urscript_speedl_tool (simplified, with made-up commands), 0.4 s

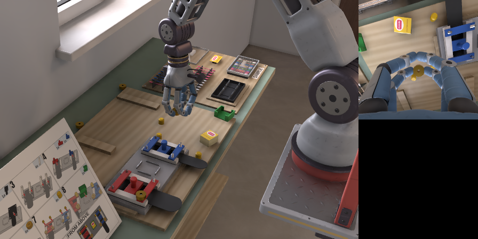R 56 795 1222, 11 99 -12, -60 -3 -80, 0, tips 18 -9 143, 18 3 142, -18 18 146, -18 -17 146. Camera 899, 4 56 83, 100 -6 0

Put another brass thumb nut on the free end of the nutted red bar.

speedl(in_tool([0.079, 0.238, 0.008, 0.47, 0.07, -1.72]), a=5)
rq_move(249)
set_thumb([0.000, -0.012, 0.008])
set_index([0.000, 0.018, 0.010])
set_middle([0.000, 0.022, 0.009])
set_ring([0.000, -0.021, 0.009])
